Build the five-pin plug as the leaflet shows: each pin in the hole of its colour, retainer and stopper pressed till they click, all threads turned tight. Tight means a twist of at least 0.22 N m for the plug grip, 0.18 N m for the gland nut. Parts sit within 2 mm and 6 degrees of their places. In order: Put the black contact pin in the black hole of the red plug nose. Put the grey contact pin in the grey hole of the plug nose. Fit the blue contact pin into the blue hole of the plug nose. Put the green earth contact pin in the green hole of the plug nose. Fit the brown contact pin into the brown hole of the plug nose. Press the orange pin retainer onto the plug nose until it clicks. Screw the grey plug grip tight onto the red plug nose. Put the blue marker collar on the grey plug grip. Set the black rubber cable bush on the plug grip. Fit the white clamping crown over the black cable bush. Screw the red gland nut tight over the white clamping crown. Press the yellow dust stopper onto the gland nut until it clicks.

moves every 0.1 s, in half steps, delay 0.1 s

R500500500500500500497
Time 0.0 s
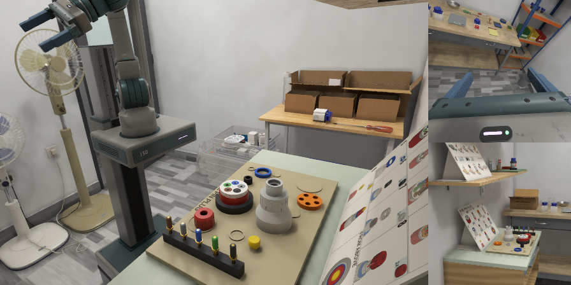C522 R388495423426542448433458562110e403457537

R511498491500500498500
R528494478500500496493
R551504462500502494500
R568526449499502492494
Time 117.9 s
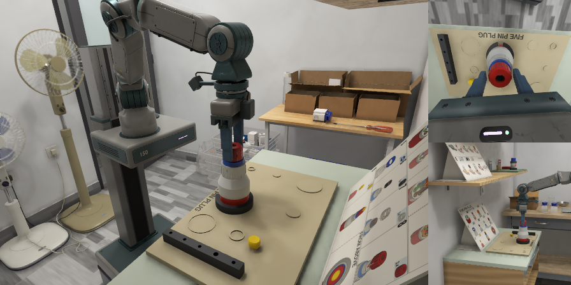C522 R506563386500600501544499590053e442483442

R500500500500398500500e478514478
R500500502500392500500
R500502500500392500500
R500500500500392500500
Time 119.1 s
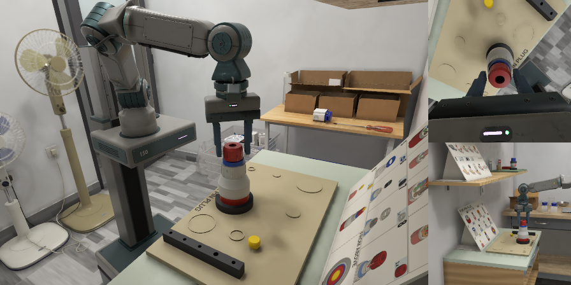C522 R506562386500600501401500483053e432492431

R498500500500392500500
R500500500500392500500
R500500500500394500500
R500500500500400500500
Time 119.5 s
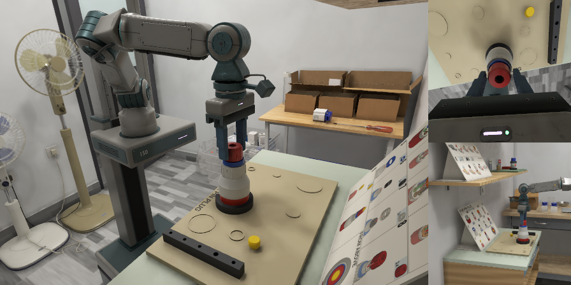C522 R506562386500600500433500426053e429496428

R500500500500434500500
R500500500
hold
R500500500500500500478
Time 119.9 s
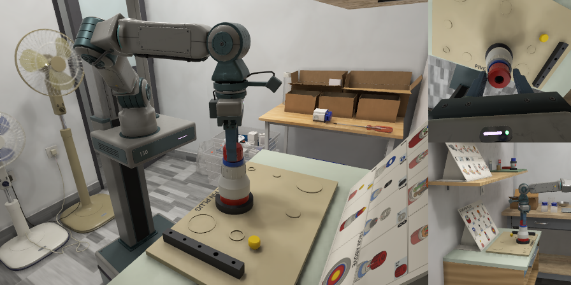C522 R506562386501600500484501401053e428499426

R500500500
hold
hold
R500500500500508500500
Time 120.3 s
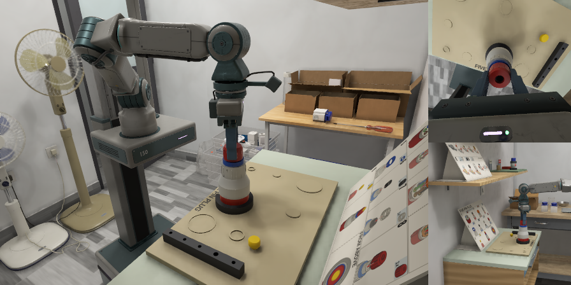C522 R506562386501600500485500401041e428499426

R500500500500546500500
R500500500502586500500e507490508
R500502500502610500500
R502502500500614500500
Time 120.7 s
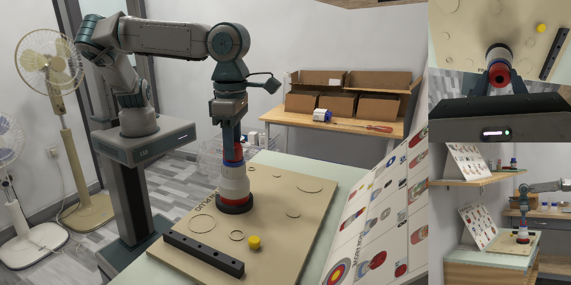C522 R506562386501600500464501407041e428498427

R502502502500614500500
R502502500500614500500
R502500500500614500500
R502502500500614500500
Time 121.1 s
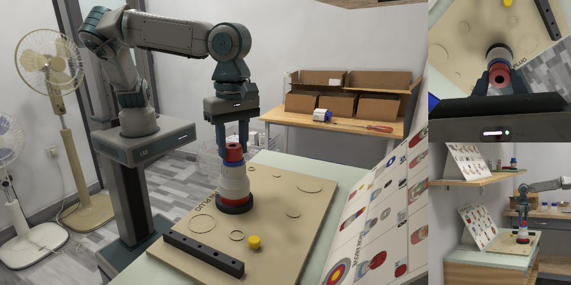C522 R506562386500600500405500470041e431493431

R502502500500614498500
R502502500500616498500
R502500498500616498500e511484515
R502500498500614498500
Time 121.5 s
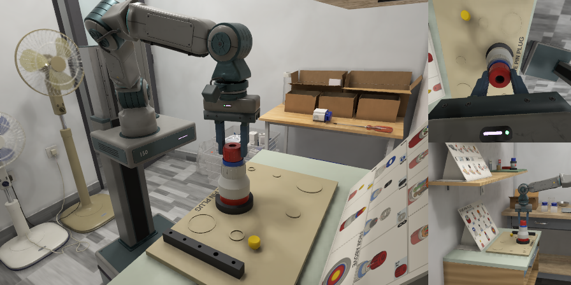C522 R506563386500600501413499549041e435489435

R502500498500614498500
R502502498498614498500
R502502498498618500500
R500502498500614500500
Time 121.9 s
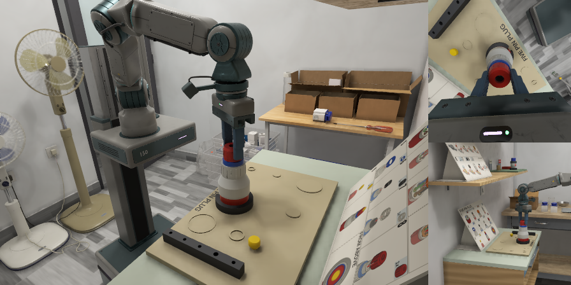C522 R506563386500600501472499596041e438485438

R500500498500578500500
R498500498500536500500
R500500500
hold
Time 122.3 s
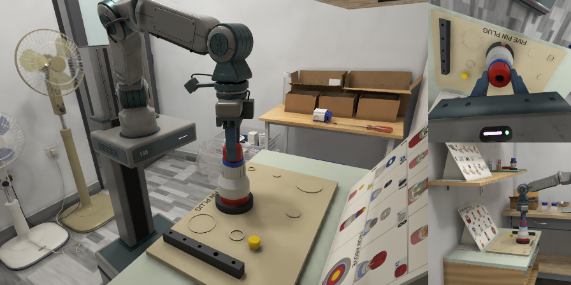C522 R506563386500600501524499597041e441483441

R500500500500504500517
hold
hold
hold
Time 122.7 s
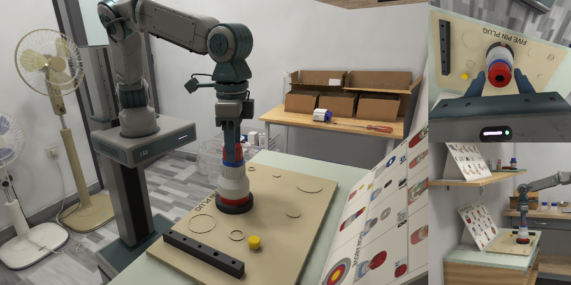C522 R506563386500600501525499597058e441483441

R500496500500500500500
R502474500500496500500
R502448498498492498500
R503424492496478494500
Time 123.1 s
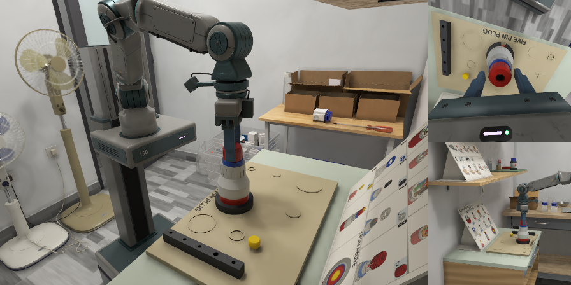C522 R506561385500600501525499597058e441483441

R503416484493460490497e476490502
R506440469487432485500e457504483
R507476459478412480496e444510474
R509512455470402480500
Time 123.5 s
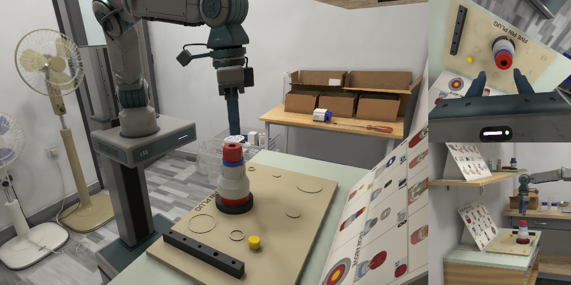C522 R507546382507600496497504600055e436481441

R511532455466400480500
R511546455461400485500
R508550453455402487496
R511550455449406490500
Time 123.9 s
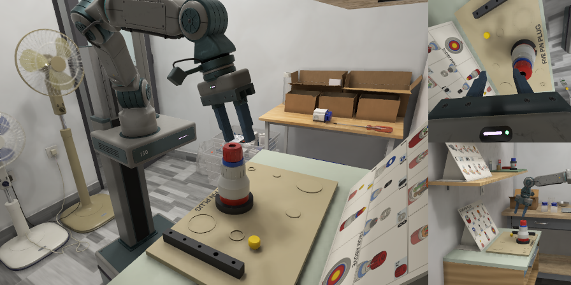C522 R509550374525596487443525578052e424485435

R511550457445408492500
R509552455441410494500
R509552455438414497496
R509552455432418499500
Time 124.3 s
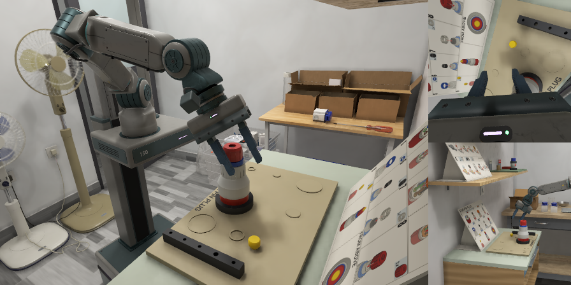C522 R511561364546585475413548503048e413495428

R511554455428420501500
R509560455424424504500
R509566457424432504497
R507568465436448505500
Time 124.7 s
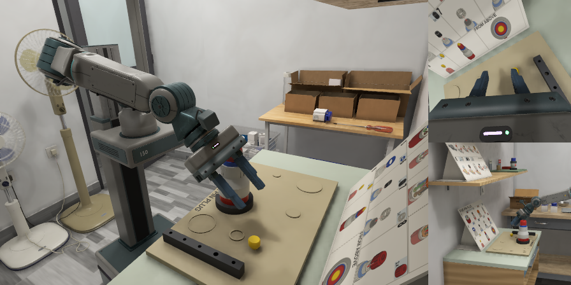C522 R513573354562571466430531435044e405511421

R506566475454464503500
R503544488474482502500
R500522496490494501500
R500504500
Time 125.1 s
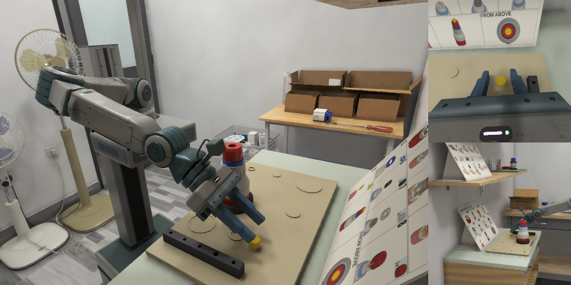C522 R514585349571560462451502413041e402525417

R500502500
hold
hold
hold
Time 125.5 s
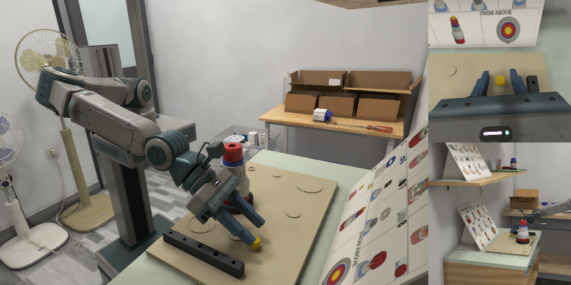C522 R514586349571559462452501413041e402525417

hold
R500514500
R500526500
R500528500
R500518500
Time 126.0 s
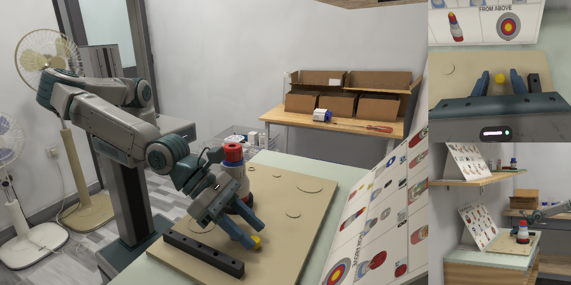C522 R514589349571560462452502413041e402526416

hold
R500502500
R500500500
R500500500500500500475
hold
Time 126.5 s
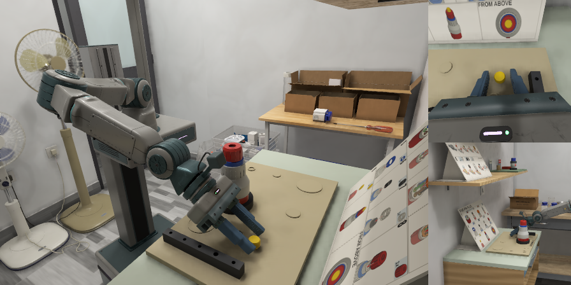C522 R514591349571560462452501413041e403527416

hold
hold
hold
R500500500500500500493
R500500500500500500504
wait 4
R500472502
R500444502
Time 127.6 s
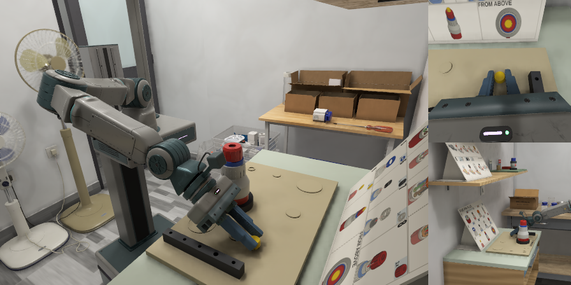C522 R514591349571560462452502413021e403527416

R499416508500502500500
R497408514500504500500e485444519
R494400525500506500500
R493400537500510500500
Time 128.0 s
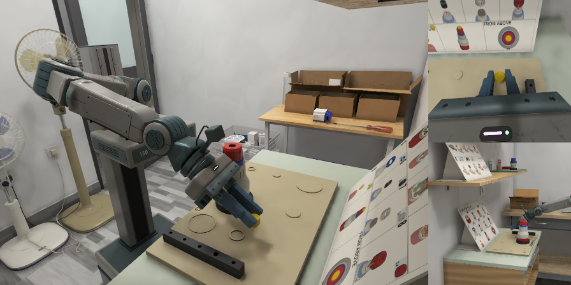C522 R514579350570559461451502413021e401518419

R490406553500516500500
R485416569500520500500
R482424584500522500500e524354599
R481432590502524502500e522372605
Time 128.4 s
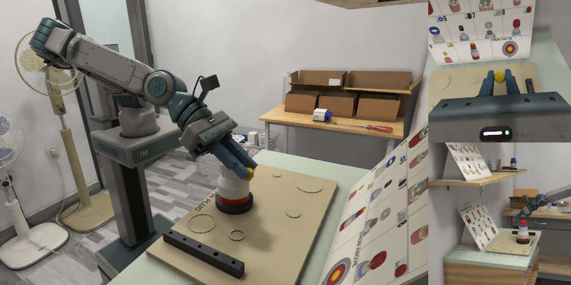C522 R512557360566559454442501419021e402494430

R481444592502526502500e513402595
R481462590502526500500e502432578
R485502567500520500500e492474533
R491538543500514500500
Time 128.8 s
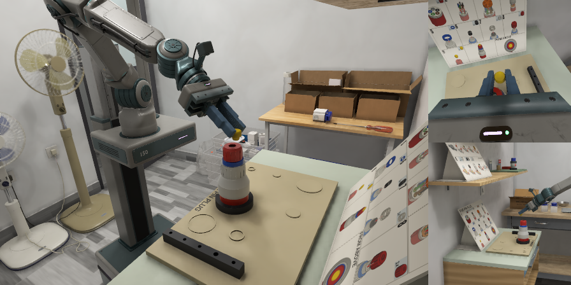C522 R509546377558560445430501428021e404472450

R497542518
R500522506
hold
hold
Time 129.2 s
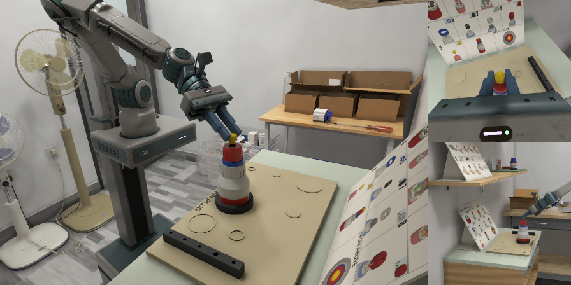C522 R507551385553560440425501434021e403474448

hold
hold
R500504500500498498500
R500510500
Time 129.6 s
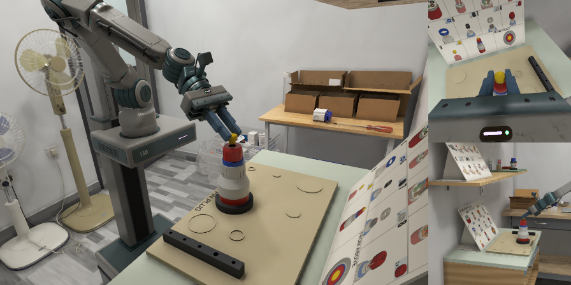C522 R507551385553560440425501434021e403474448

R500516500
R500516500
R500512500
R500506500
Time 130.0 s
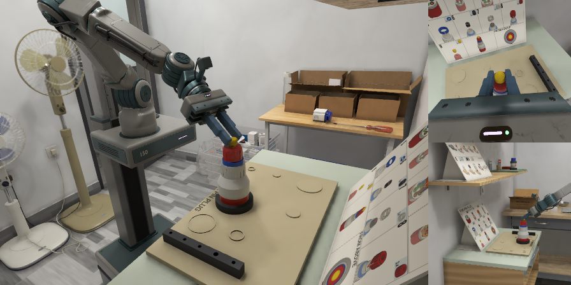C522 R507554385554560441425502434021e402477445

hold
hold
R500502500500500500512
hold
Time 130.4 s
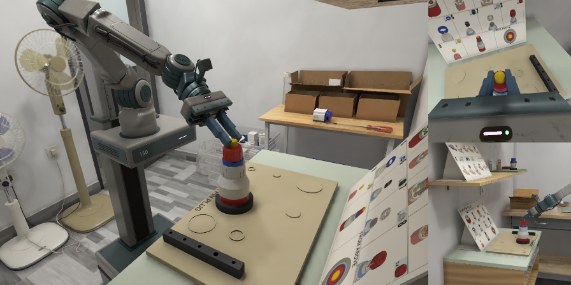C522 R507554385554559440425502434027e402477444

hold
hold
R500492500
R500478500
R500474500500500500476
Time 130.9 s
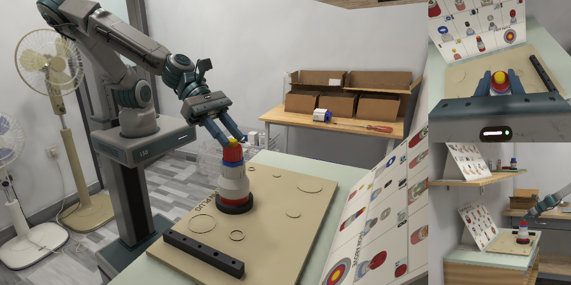C522 R507554385554559440425502434033e402477445

hold
hold
hold
R500504500
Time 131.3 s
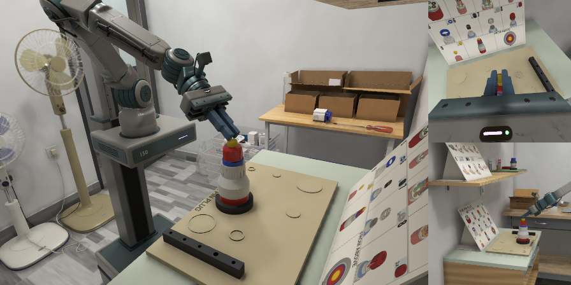C522 R507551385554559440425502434009e403475447

R502512500
R502518498
R502524498
R502530496
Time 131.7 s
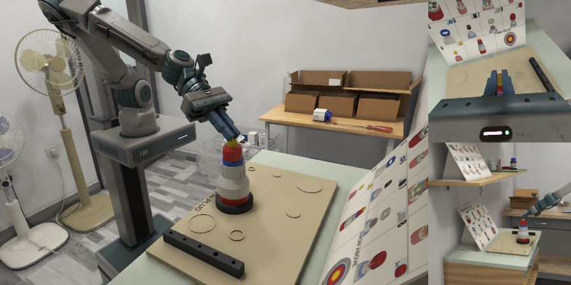C522 R507551385555558440425502434009e402476446

R502536496
R500536496
hold
R498530496
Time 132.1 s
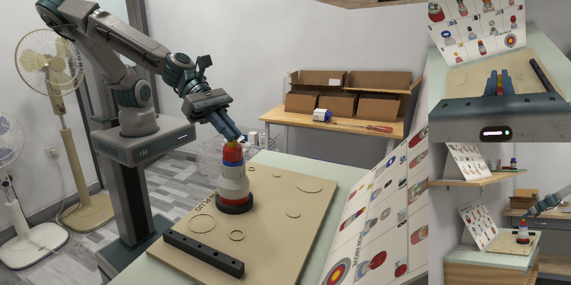C522 R508552384556556439425501433009e402478444

R496522500
R496510500
R496498502
R496494502
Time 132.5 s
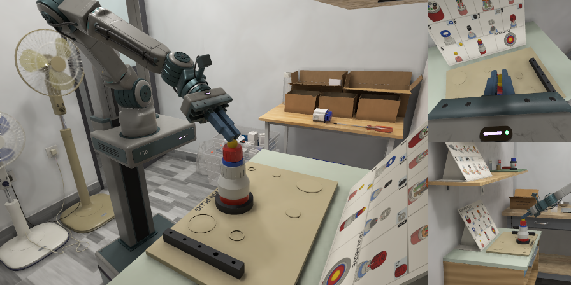C522 R507552385555558440425502434009e402477445

R498494502
hold
hold
R493482509500500500526
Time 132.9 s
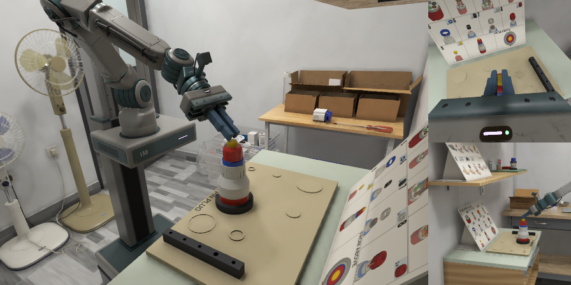C522 R507551385554559440425502434009e403474448

R483462517500500500540
R472442530500500500529e490448575
R465436537500500500512e493440597
R461432541e503434620
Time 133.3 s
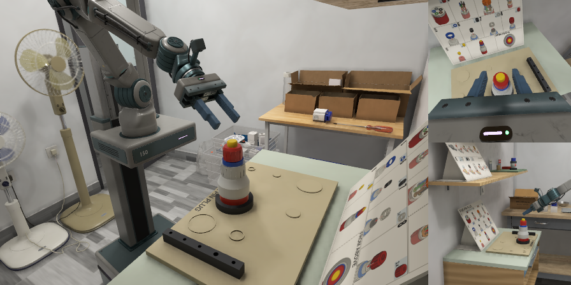C522 R504544388554559440425502434049e402468456

R459434545500500502509e514438633
R465440541e498460606
R470450532500500500500e462490553
R479468520e451506514
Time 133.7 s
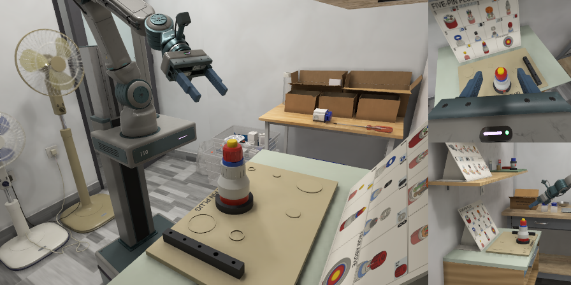C522 R496530397554559440425501434069e403456481

R489482509e468506498
R498494504e488502497
hold
hold
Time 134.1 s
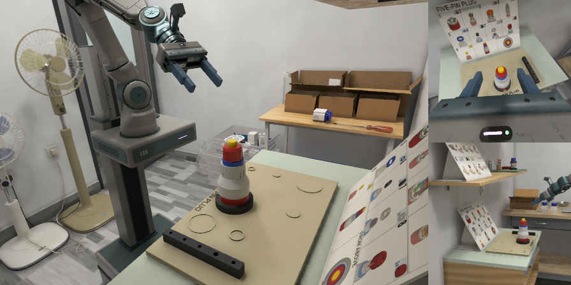C522 R493525400554559440425502434069e396457482

hold
hold
hold
R500500500
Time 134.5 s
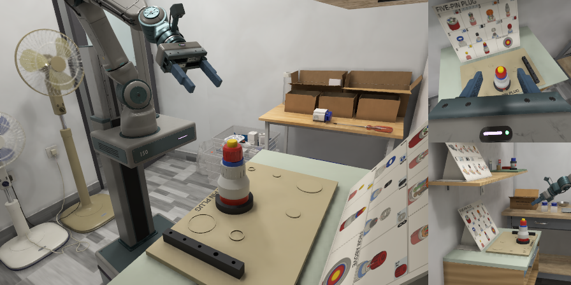C522 R493525400554559440425502434069e396457482

hold
hold
hold
hold
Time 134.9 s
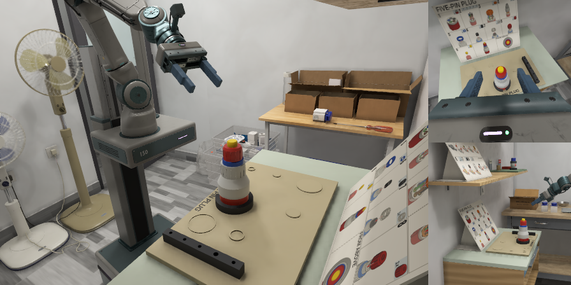C522 R493525400554559440425502434069e396457482

done
